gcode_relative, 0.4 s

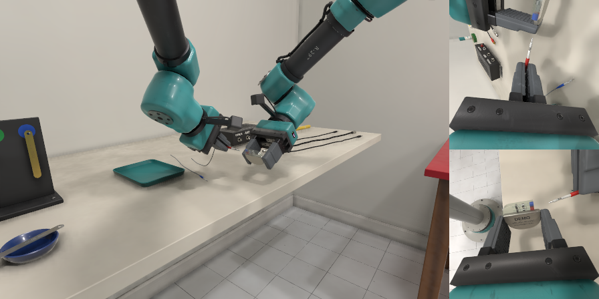R 664 -141 62, -21 79 -58, 97 26 0, 49. L 737 -81 90, 27 -74 -61, -15 60 -79, 3. Camera 190 211 237, 85 -47 -25, -49 -87 -3

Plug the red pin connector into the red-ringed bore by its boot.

T1 G91 G1 X0.0 Y0.0 Z0.0 A0.0 B0.0 C0.0 S39.0
T2 G91 G1 X-6.5 Y-9.4 Z-6.0 A-1.6 B4.9 C-6.5 S0.0
